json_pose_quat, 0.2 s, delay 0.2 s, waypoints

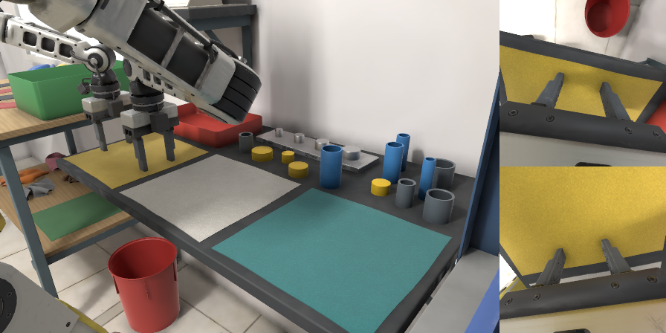R 392 -50 13, 0 0 -100, 95 -32 0, 60. L 453 130 13, 0 0 -100, 95 -32 0, 60. Base. Camera -208 -585 335, 81 41 -41, 43 -90 -4
{"right": {"position": [0.392, -0.050, 0.013], "rotation": [0.000, -0.812, -0.583, -0.002], "gripper": 0.060}, "left": {"position": [0.453, 0.130, 0.013], "rotation": [0.001, -0.813, -0.582, 0.000], "gripper": 0.060}, "base": [0.000, 0.000, 0.000]}

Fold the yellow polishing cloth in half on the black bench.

{"right": {"position": [0.392, -0.050, 0.010], "rotation": [-0.001, -0.812, -0.583, 0.000], "gripper": 0.050}, "left": {"position": [0.453, 0.130, 0.011], "rotation": [0.001, -0.814, -0.581, 0.001], "gripper": 0.050}, "base": [-0.001, 0.000, 0.000]}
